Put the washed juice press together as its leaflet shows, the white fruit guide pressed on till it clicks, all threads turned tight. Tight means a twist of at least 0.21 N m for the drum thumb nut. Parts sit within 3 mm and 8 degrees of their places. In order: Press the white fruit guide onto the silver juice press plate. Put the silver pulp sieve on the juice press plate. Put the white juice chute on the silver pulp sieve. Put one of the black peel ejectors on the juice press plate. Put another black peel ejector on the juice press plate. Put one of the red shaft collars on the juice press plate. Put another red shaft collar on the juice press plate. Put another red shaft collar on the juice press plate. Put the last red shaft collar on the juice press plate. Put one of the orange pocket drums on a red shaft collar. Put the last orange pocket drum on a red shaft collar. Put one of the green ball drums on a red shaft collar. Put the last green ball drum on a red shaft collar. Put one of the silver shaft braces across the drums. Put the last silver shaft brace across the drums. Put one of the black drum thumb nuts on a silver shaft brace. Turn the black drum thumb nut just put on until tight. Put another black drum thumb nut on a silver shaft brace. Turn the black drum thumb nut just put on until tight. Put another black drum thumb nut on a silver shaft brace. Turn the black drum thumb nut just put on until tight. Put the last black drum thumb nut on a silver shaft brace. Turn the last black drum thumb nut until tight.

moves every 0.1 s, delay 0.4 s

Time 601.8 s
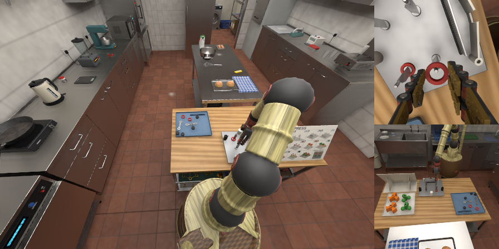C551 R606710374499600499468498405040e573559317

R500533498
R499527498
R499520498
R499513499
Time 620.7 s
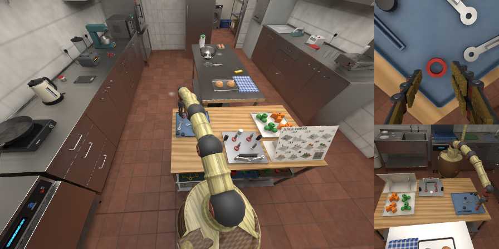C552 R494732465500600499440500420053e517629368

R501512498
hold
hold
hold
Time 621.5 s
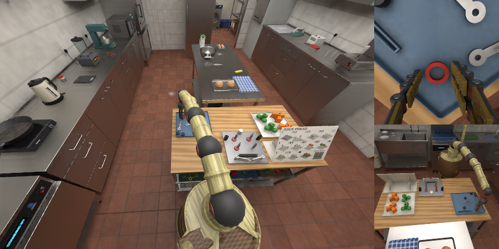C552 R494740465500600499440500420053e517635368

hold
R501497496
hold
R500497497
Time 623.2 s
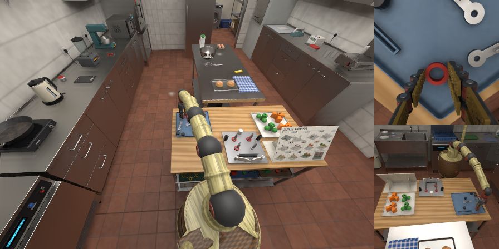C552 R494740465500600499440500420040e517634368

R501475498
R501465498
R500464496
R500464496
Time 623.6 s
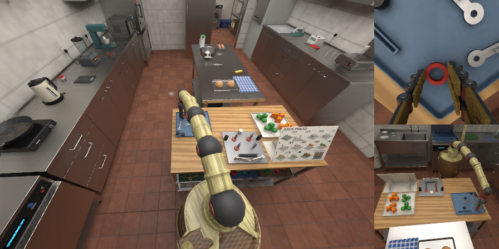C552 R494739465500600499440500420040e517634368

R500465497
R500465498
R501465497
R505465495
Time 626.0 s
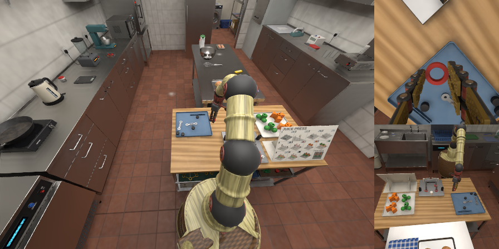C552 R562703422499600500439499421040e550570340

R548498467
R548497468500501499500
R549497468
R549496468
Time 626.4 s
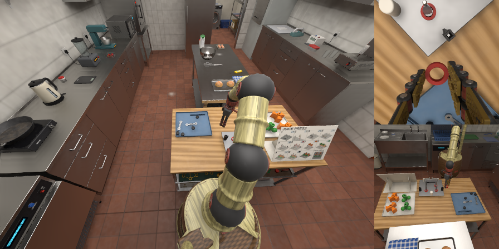C551 R581702410499600499439499421040e559565333

R549498467
R549497468
R548497468
R547498468
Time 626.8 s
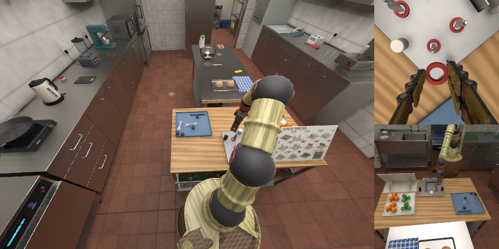C551 R601702398499600500438499422040e568563326

R546500469499501499500
R542504472
R536507477
R524511484
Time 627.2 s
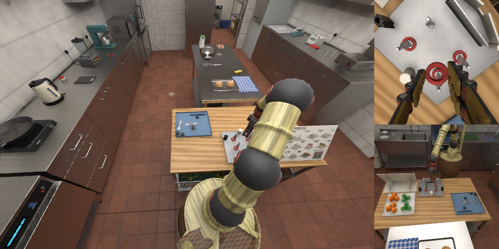C551 R620701385499600500438499422040e577562320

R513512490
R504508495
hold
hold
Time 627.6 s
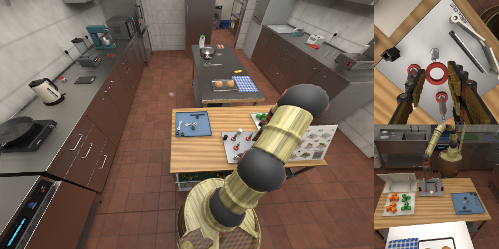C551 R636704375499600499437499422040e585563316

Re506499506
hold
hold
hold
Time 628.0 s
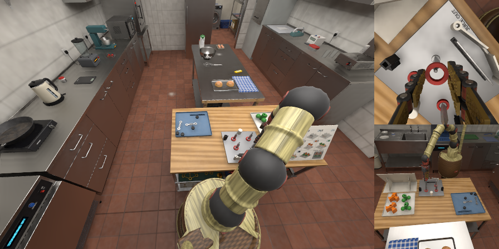C551 R638707374500600499437499422040e588566316

hold
hold
R498498500
hold
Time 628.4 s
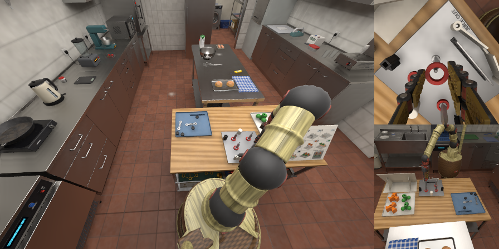C551 R638707374500600499437499422040e588565317

hold
hold
R500505499
R500513500
R500519499
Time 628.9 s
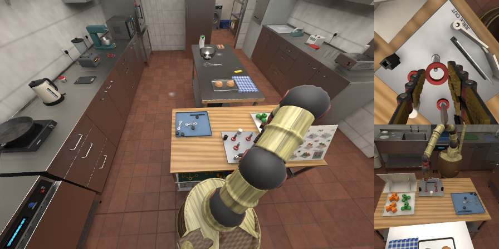C551 R638707374500600499437499422040e588565317

R500520500
R500525499
R499530498
R499534497
R499533499
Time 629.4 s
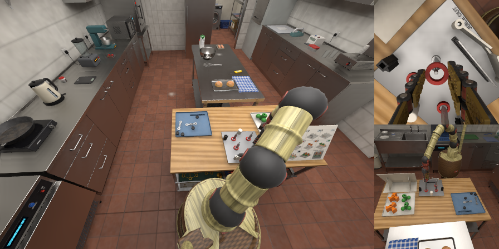C551 R638712375500600499437499422040e590568319

R499527499
R499520498
R500513498
R499510498
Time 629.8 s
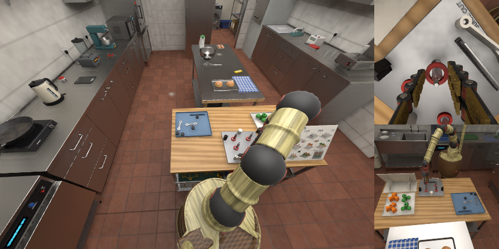C551 R638724374500600499437499422040e593575323

R499505499
R499502498
hold
hold
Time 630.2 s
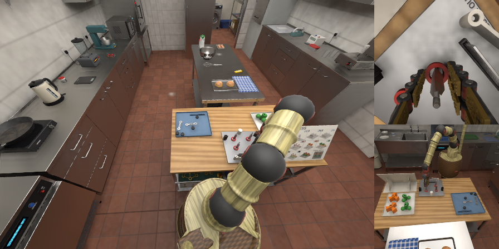C551 R638734374500600499437499422040e596581326

R499498498500500500512
hold
hold
hold
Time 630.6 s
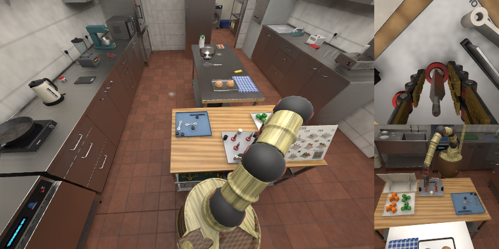C551 R638736374500600499437499422040e596582326

hold
hold
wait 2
R500492499
R500480499
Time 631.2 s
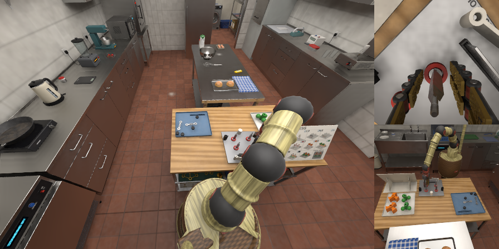C551 R638736374500600499437499422051e596582326

R500467499
R499460499
R499458498
R499458499
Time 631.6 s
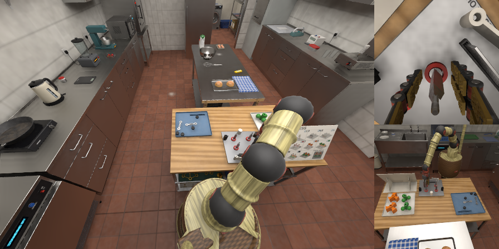C551 R638734374500600499437499422052e596582326

R500458499
R500458499
R500457498
R499457498
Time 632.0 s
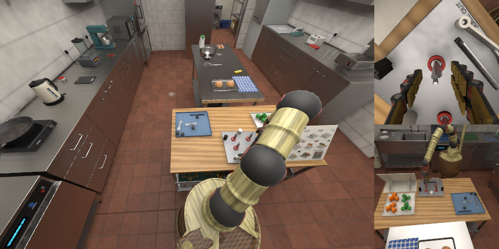C551 R638719374500600499437500422052e592573322

R499457498
R499457499
R500457499
R500457499
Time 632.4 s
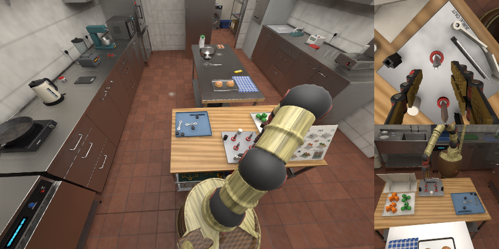C551 R638703374500600499437500422052e587564316

R499459498
R499459499
R499465499
R500472499
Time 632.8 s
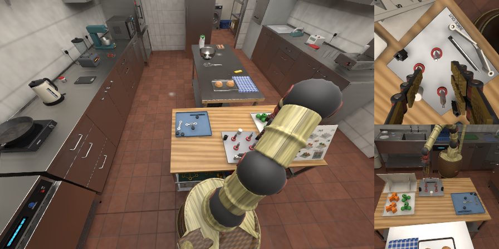C551 R638686374500600499437500422052e582556310

R500483498
hold
hold
hold
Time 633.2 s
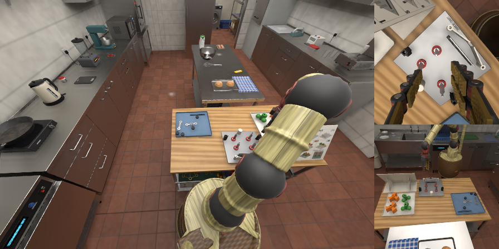C551 R638671375500600499437500422052e578550306

hold
hold
B499498500
B498493500
R500498499 B496487500
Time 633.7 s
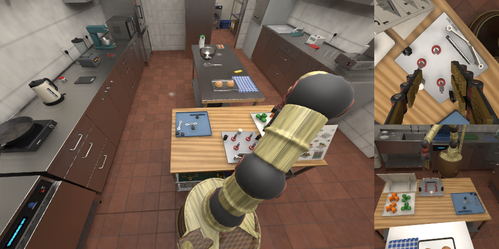C551 R638669374500600499437499422052e577549305

B494481500
B492475500
B491470500
B490466500
B488462500
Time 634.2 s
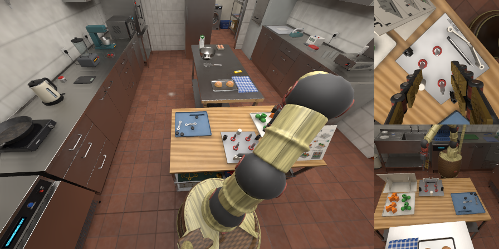C551 R639668375500600499437499422052e579549305

B487458500
B486455500
B485452500
B485450500
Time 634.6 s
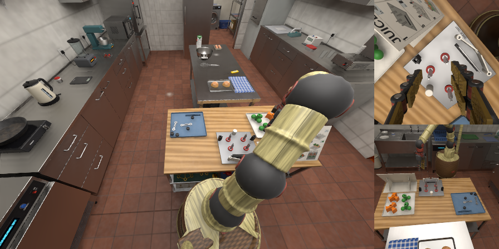C551 R639669375500600499437499422052e578550305

B484449501
B484449500
B484449500
B485449500
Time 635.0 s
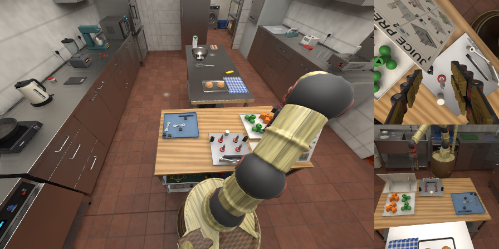C551 R639669375500600499437499422052e578550305

B485451501
B485453500
R499498498 B486456500
B487459500
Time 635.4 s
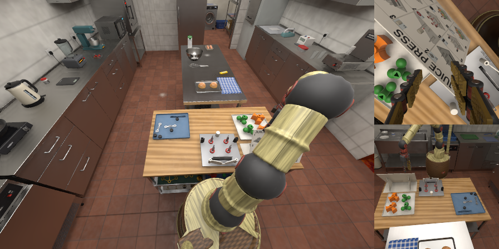C551 R638669375500600499437499422052e577549305

B489463500
B490468500
B492473500
B493478500
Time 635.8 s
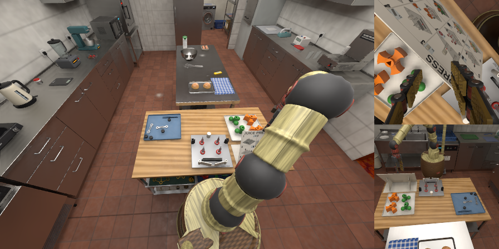C551 R638669374500600499437499422052e577549304

B495483500
B496488500
hold
hold
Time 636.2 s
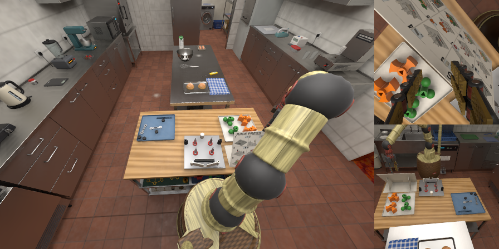C551 R637669374500600499437499422052e576549304

hold
hold
hold
hold
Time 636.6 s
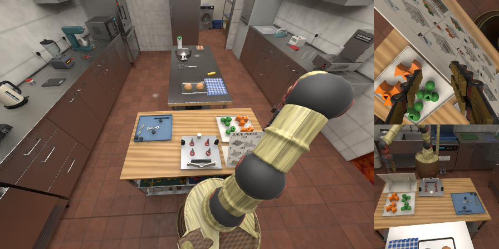C551 R637669374500600499437499422052e576549304

hold
hold
hold
R499489507500501500497
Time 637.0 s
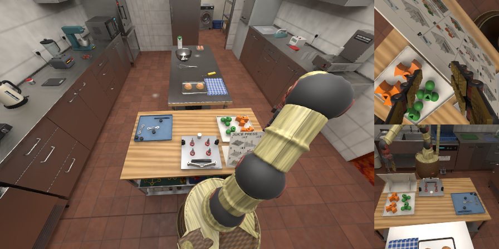C551 R638668374500600499437499422052e578549305

R501482518500502500500
R502481535500503500500
R502489546500505500500
R502494554501506500500
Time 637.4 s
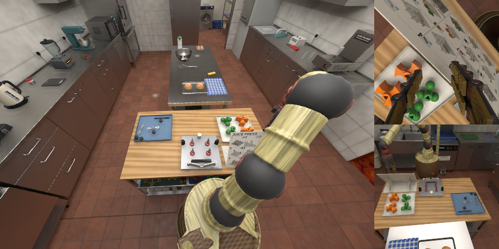C551 R638668374500600499437499422052e577549305

R502498555501506500500
R502502552501505500500
R502508547501505500500
R502518536
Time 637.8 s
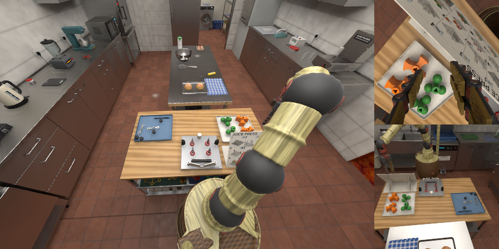C551 R639663387500600499434499425049e579553312

R501527524502502499500
R500533511
R499535502
R499537498501500500500
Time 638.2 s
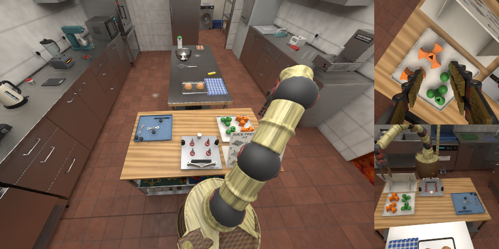C551 R640664408500600498428499430049e584564325

R500537498
R500538498
R500537498
R499537498
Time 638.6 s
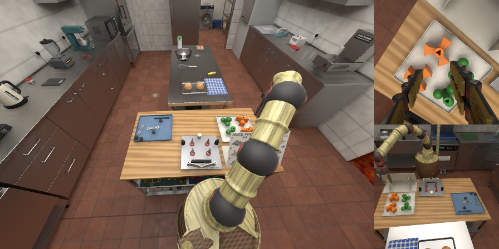C552 R641677415500600499427500432049e586572331

R499536498
R499536499
R499534499
R499529498
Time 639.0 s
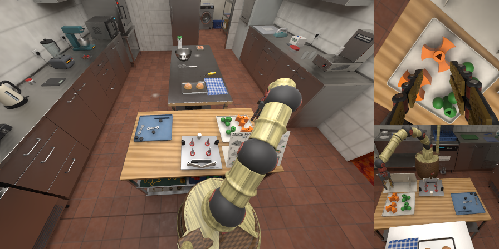C552 R641693415500600499427499432049e588578335

R500520499
R500510498
hold
hold
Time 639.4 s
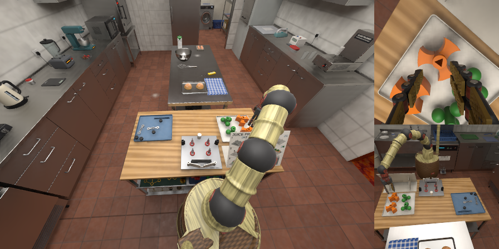C551 R640708415500600499427499432049e591585338

hold
R499498499
hold
hold
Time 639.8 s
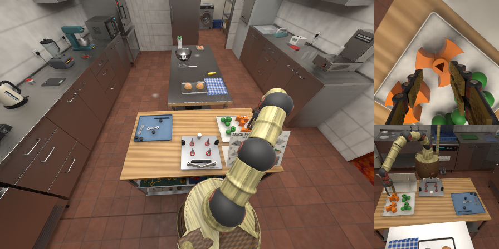C552 R641714415500600500427500432049e592588339

R500498499
hold
hold
hold
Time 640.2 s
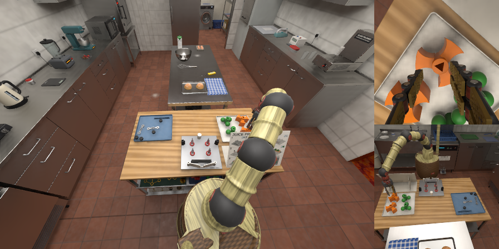C552 R641714415500600500427500432049e592588340

R497504496
R495509493500501501500
R495512493
R498508496
R499506498
R499505498
